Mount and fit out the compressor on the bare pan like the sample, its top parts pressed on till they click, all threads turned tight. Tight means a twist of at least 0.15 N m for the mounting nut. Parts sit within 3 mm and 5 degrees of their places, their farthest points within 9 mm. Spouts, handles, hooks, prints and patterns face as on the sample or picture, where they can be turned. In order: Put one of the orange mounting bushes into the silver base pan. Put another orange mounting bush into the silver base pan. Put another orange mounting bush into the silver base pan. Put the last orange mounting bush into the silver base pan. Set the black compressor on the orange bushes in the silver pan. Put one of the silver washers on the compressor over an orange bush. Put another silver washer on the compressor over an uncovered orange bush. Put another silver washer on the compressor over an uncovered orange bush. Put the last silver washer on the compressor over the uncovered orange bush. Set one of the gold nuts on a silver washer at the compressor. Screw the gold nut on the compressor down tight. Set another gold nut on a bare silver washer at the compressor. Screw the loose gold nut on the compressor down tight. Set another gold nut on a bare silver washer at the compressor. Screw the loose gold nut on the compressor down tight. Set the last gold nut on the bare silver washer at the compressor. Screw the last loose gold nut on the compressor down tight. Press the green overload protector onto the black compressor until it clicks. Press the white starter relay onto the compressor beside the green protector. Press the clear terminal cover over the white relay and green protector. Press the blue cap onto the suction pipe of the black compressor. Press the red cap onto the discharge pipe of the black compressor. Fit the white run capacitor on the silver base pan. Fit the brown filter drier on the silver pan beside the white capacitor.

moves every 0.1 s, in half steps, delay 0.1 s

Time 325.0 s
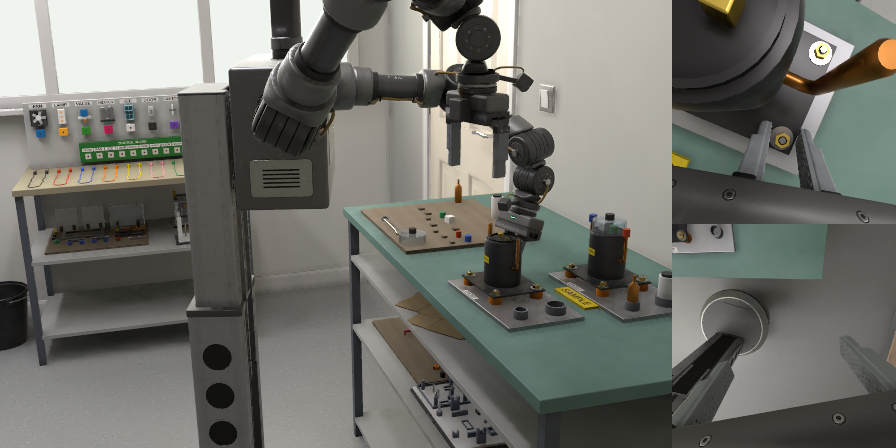C516 R559572570500600500547500412110e518486525 L599657686472594481445500583027e577557733

L504500500500386500500
L506500501500384500500
L507498499498396499500e464528580
L505498498498420499483
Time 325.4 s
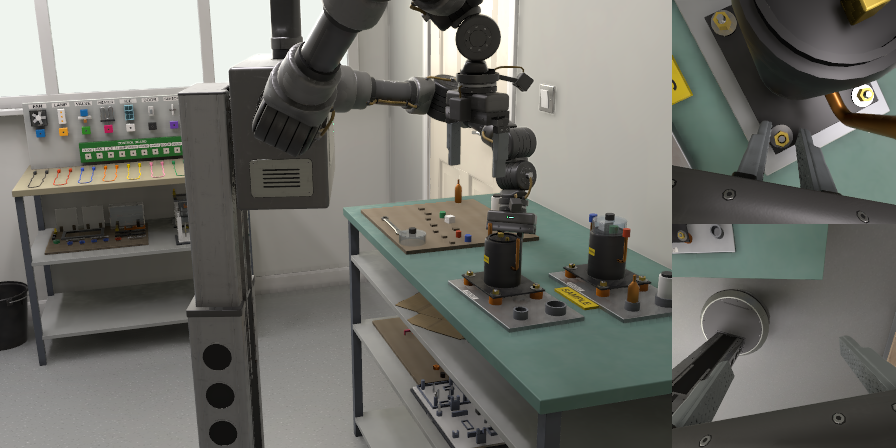C516 R559572571500600500547500412110e518486525 L600657687493594467403500522027e570565752

L503498497499450502500
L501502498499476502500
hold
hold
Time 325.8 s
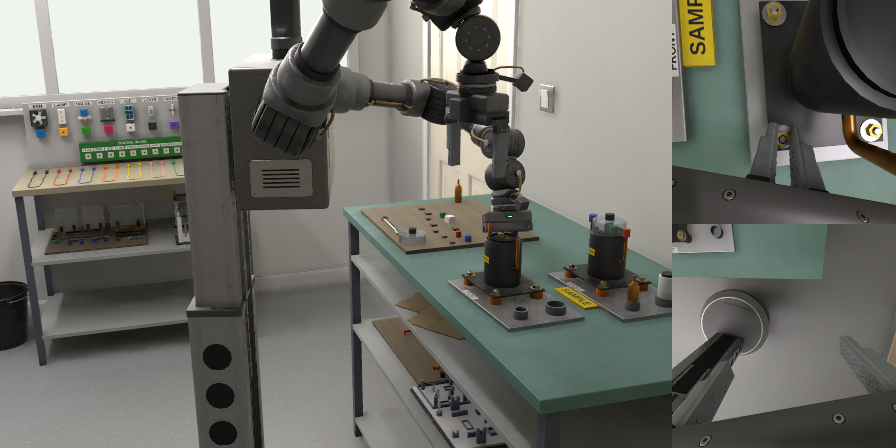C516 R559572571500600500547500412110e518486525 L601657686500594466400500499013e568566756

hold
L498500499500500500497
L498500499500500500497
L498500499500500500497
